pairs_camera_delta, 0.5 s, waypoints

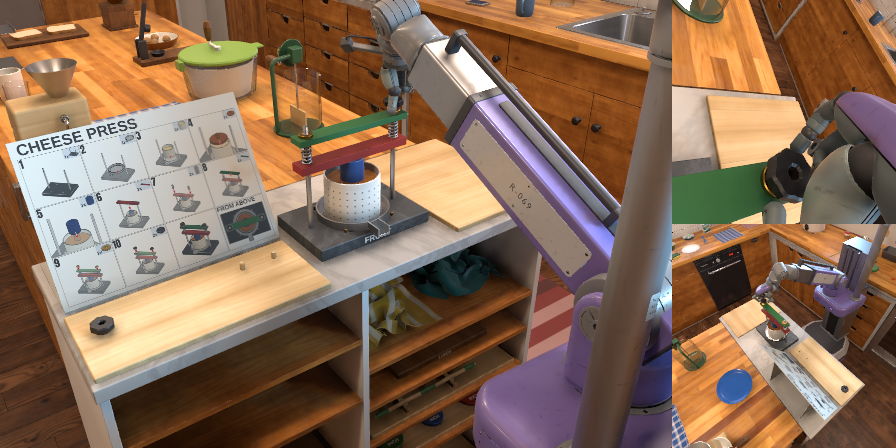R 112 -225 1307, 4 87 49, 18 -49 85, 21, tips 15 19 106, 16 78 105, 7 32 77, -8 29 70, -17 30 60. Camera 698, -3 -86 -50

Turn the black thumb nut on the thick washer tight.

position x=+1 y=-2 z=+2 rotation rx=-2.3 ry=-62.6 rz=-35.5 grip=-2 thumb thumb_x=+1 thumb_y=+4 thumb_z=-2 index index_x=+0 index_y=-5 index_z=+0 middle middle_x=-1 middle_y=+5 middle_z=+10 ring ring_x=+0 ring_y=+2 ring_z=+8 little little_x=-1 little_y=+2 little_z=+10
